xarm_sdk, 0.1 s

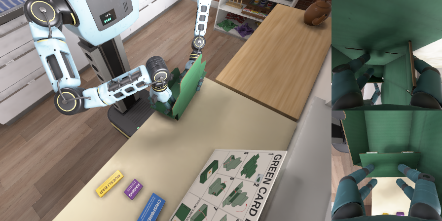R 432 -110 836, 0 2 -100, 99 13 0, 48, tips 19 -33 131, 19 31 131, -19 30 130, -19 -30 131. L 440 101 768, 29 -70 -65, 92 39 -1, 74, tips 19 49 130, 19 -42 129, -19 -37 131, -19 43 131. Base. Camera 718 -396 1443, -36 39 -85, 78 62 -5
right.set_servo_cartesian([432.3, -109.6, 835.8, 180.0, -0.9, 97.3])
right.set_gripper_position(369)
right.move_thumb(18.5, -33.3, 130.9)
right.move_index(18.6, 31.4, 130.7)
right.move_middle(-18.6, 29.9, 130.2)
right.move_ring(-18.6, -30.0, 130.9)
left.set_servo_cartesian([439.7, 100.9, 768.1, -179.2, 49.4, 113.8])
left.set_gripper_position(566)
left.move_thumb(18.8, 48.5, 130.5)
left.move_index(18.6, -42.1, 129.4)
left.move_middle(-18.6, -37.1, 130.9)
left.move_ring(-18.6, 43.4, 131.0)
base.move(0.0, 0.0, 0.0)

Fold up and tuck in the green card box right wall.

right.set_servo_cartesian([428.0, -115.8, 852.2, 176.8, -2.4, 101.9])
right.set_gripper_position(347)
right.move_thumb(18.3, -31.6, 130.6)
right.move_index(18.6, 30.4, 130.7)
right.move_middle(-18.6, 30.9, 131.2)
right.move_ring(-18.6, -31.0, 130.9)
left.set_servo_cartesian([436.7, 99.8, 757.1, -182.6, 49.0, 110.8])
left.set_gripper_position(545)
left.move_thumb(18.8, 45.0, 130.7)
left.move_index(18.6, -42.4, 130.7)
left.move_middle(-18.6, -41.0, 130.9)
left.move_ring(-18.6, 41.4, 131.1)
base.move(-0.1, 0.0, 0.0)
